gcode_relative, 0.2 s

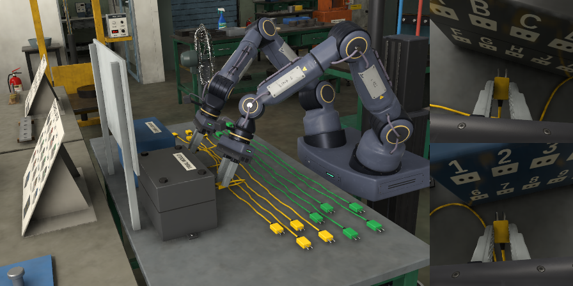R 614 -109 927, 49 -7 -87, -14 -99 0, 21. L 620 169 920, 49 10 -87, 20 -98 0, 21. Camera 1033 1238 1456, -33 -88 -35, -93 37 -6

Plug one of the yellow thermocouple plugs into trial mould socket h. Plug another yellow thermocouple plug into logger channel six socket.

T1 G91 G1 X6.3 Y15.5 Z-6.1 A0.4 B0.1 C5.5 S0.0
T2 G91 G1 X7.6 Y-2.2 Z-5.6 A0.2 B0.1 C-7.1 S0.0
